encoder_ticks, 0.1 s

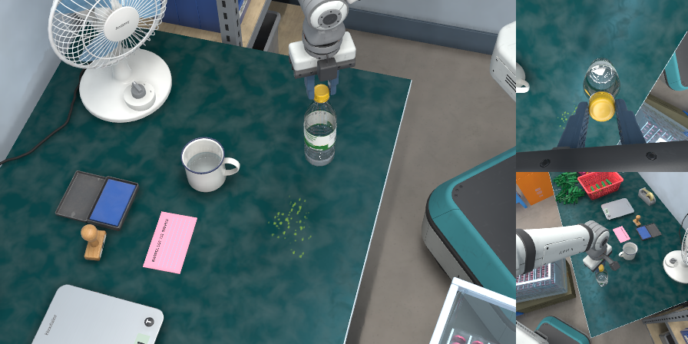R joints -77 39 90 0 51 92, 195 578 220, 0 0 -100, -26 -97 0, 30. Torso joints 538. Camera -596 1060 1364, 50 -21 -84, -47 -88 -6
1173,2492,3068,2047,2632,3096,30,538

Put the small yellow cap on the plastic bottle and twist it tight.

1173,2491,3070,2049,2630,3096,43,538
